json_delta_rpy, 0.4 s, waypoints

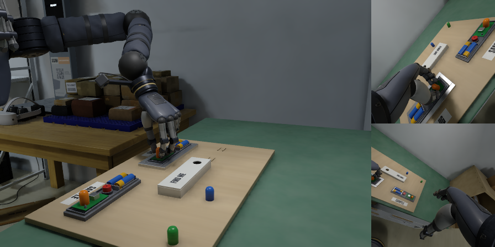R 446 -63 297, 0 0 -100, 100 0 0, 96, tips 15 -12 123, 21 106 124, 4 106 125, -13 107 122, -28 104 102. L 541 235 44, 1 1 -100, -98 22 -1, 22, tips 15 -28 124, 24 -66 125, 6 -64 125, -10 -41 59, -22 -40 54. Camera 999 -323 286, -55 80 -24, 83 56 -3

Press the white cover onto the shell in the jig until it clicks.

{"right": {"position": {"x": -0.1, "y": 0.1, "z": 0.0}}, "left": {"position": {"x": 0.1, "y": 0.1, "z": 11.3}, "grip": 0.22, "thumb": {"thumb_x": 0.0, "thumb_y": -1.0, "thumb_z": 0.0}, "index": {"index_x": 0.0, "index_y": 0.3, "index_z": 0.0}, "middle": {"middle_x": 0.0, "middle_y": -0.7, "middle_z": 0.0}, "ring": {"ring_x": 0.0, "ring_y": -0.8, "ring_z": 4.9}, "little": {"little_x": 0.9, "little_y": 1.8, "little_z": 3.2}}}
